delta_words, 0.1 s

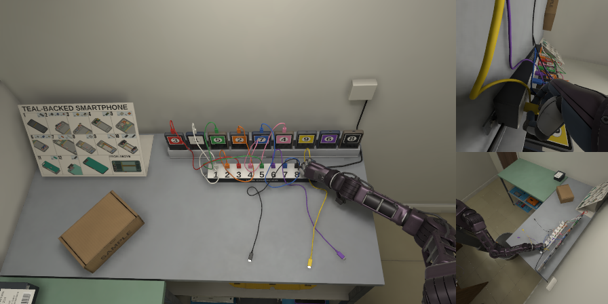R 196 1192 660, -6 52 85, -99 -15 2, 5, tips 14 28 90, 15 54 92, 5 37 59, -8 35 51, -18 33 47. Base. Camera 1240, -7 85 52, 100 8 0

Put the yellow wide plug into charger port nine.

R right 1 down 2 away 1 tipaway 0 open 7t502493501i500501500m500499504r500499501l500500501 B500500500
